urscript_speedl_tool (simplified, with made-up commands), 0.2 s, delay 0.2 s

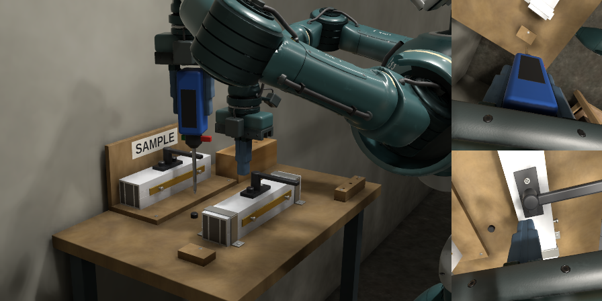R 37 380 1123, 0 100 0, 82 0 -57, 0. L -55 210 945, 1 100 0, 97 -1 -25, 42. Base. Camera 497, 0 29 96, 100 0 0

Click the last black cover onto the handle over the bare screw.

right: speedl(in_tool([-0.076, -0.189, 0.104, 0.00, 0.00, 0.00]), a=5)
right: rq_move(190)
left: speedl(in_tool([0.000, 0.000, 0.000, 0.00, 0.00, 0.00]), a=5)
left: rq_move(181)
set_base([0.000, 0.000, 0.00])
